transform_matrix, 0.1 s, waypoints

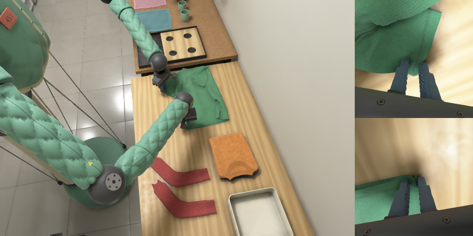R 682 -143 14, 0 0 -100, -100 0 0, 16. L 600 132 15, 0 0 -100, -68 -73 0, 19. Base. Camera 607 -798 1073, 3 56 -83, 99 -15 -6
right matrix: -0.004 -1.000 0.003 0.682 -1.000 0.004 0.004 -0.143 -0.004 -0.003 -1.000 0.014; gripper: 0.016
left matrix: 0.730 -0.684 0.002 0.600 -0.684 -0.730 0.000 0.132 0.002 -0.001 -1.000 0.015; gripper: 0.019
base: 0.000 0.000 0.000

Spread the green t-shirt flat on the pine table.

right matrix: -0.002 -1.000 0.005 0.681 -1.000 0.002 0.002 -0.143 -0.002 -0.005 -1.000 0.012; gripper: 0.010
left matrix: 0.732 -0.681 -0.005 0.600 -0.681 -0.732 -0.002 0.132 -0.002 0.005 -1.000 0.013; gripper: 0.013
